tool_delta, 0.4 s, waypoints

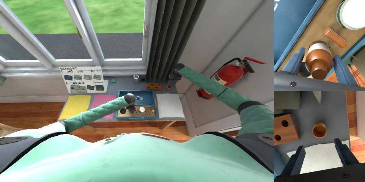R 366 770 587, -1 100 0, 100 1 2, 63. L -54 814 311, 0 100 0, 43 0 -90, 60. Base. Head 0 57. Camera 902, 0 84 54, 100 0 0

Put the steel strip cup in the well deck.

R500500500 L503495439500500498500 B500500500 E500500
